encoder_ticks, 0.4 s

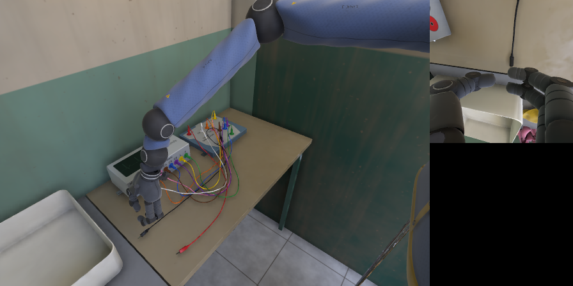R joints 89 5 -120 82 -42 -6 -7, 830 198 92, 21 27 -94, -97 13 -18, 19, tips 0 -22 159, 15 20 160, -15 20 160. Torso joints 930. Base. Camera 309 452 778, 48 -64 -60, -81 -59 -2
3058,2102,681,2976,1572,1977,1974,19,0,-22,159,15,20,160,-15,20,160,930,0,0,2048

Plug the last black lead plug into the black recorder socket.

3060,2093,664,2981,1602,1979,1911,19,0,-22,159,15,20,160,-15,20,160,928,0,0,2048
